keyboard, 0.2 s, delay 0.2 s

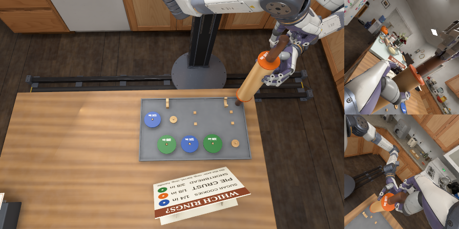R 290 458 381, 0 100 0, 94 0 33, 29, tips 15 25 125, 24 68 126, 6 69 126, -10 40 66, -22 39 59. L 295 594 382, -98 0 -20, -20 0 98, 52, tips 16 -14 124, 25 -82 125, 7 -82 125, -10 -43 56, -22 -42 51. Base. Camera 880, 0 94 35, 100 0 0

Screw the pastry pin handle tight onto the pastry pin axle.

R> d1 x21 thumb 0 -3 -1 index 0 -1 0 middle 0 3 -1 L> x14
